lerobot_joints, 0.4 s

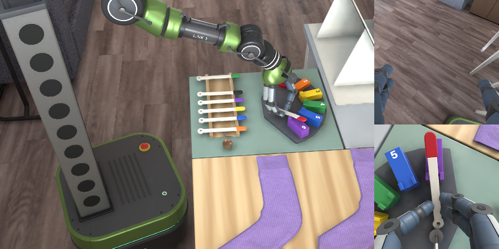R joints 19 0 69 7 -27 136, 481 -399 815, 3 -37 -93, -98 -20 5, 7, tips 0 -12 144, 12 12 146, -12 11 146. L joints 75 -20 108 54 -110 17, 311 420 991, 69 13 -71, 18 -98 0, 126, tips 0 75 145, 12 -74 147, -12 -74 147. Torso joints 819. Base. Camera -58 -1256 1780, 20 67 -71, 93 -35 -7
{"right_j1.pos": 18.5, "right_j2.pos": 0.0, "right_j3.pos": 68.5, "right_j4.pos": 7.1, "right_j5.pos": -26.8, "right_j6.pos": 136.3, "right_grip.pos": 5, "right_thumb_x.pos": 0.0, "right_thumb_y.pos": -12.2, "right_thumb_z.pos": 144.1, "right_index_x.pos": 11.5, "right_index_y.pos": 11.7, "right_index_z.pos": 146.2, "right_middle_x.pos": -11.5, "right_middle_y.pos": 11.4, "right_middle_z.pos": 146.1, "left_j1.pos": 75.4, "left_j2.pos": -19.9, "left_j3.pos": 108.4, "left_j4.pos": 53.9, "left_j5.pos": -110.0, "left_j6.pos": 17.3, "left_grip.pos": 100, "left_thumb_x.pos": 0.0, "left_thumb_y.pos": 75.2, "left_thumb_z.pos": 145.4, "left_index_x.pos": 11.5, "left_index_y.pos": -74.1, "left_index_z.pos": 146.5, "left_middle_x.pos": -11.5, "left_middle_y.pos": -74.1, "left_middle_z.pos": 146.5, "t1.pos": 819.3, "forward.pos": 0.0, "left.pos": 0.0, "turn_left.pos": 0.0}

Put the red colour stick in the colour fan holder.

{"right_j1.pos": 19.3, "right_j2.pos": -0.5, "right_j3.pos": 71.3, "right_j4.pos": 9.7, "right_j5.pos": -29.9, "right_j6.pos": 134.6, "right_grip.pos": 0, "right_thumb_x.pos": 0.0, "right_thumb_y.pos": 0.1, "right_thumb_z.pos": 138.5, "right_index_x.pos": 11.5, "right_index_y.pos": 1.5, "right_index_z.pos": 141.9, "right_middle_x.pos": -11.5, "right_middle_y.pos": 1.1, "right_middle_z.pos": 141.5, "left_j1.pos": 75.4, "left_j2.pos": -19.9, "left_j3.pos": 108.4, "left_j4.pos": 53.9, "left_j5.pos": -110.0, "left_j6.pos": 17.3, "left_grip.pos": 100, "left_thumb_x.pos": 0.0, "left_thumb_y.pos": 75.2, "left_thumb_z.pos": 145.4, "left_index_x.pos": 11.5, "left_index_y.pos": -74.1, "left_index_z.pos": 146.5, "left_middle_x.pos": -11.5, "left_middle_y.pos": -74.1, "left_middle_z.pos": 146.5, "t1.pos": 819.4, "forward.pos": -0.1, "left.pos": 0.0, "turn_left.pos": 0.0}
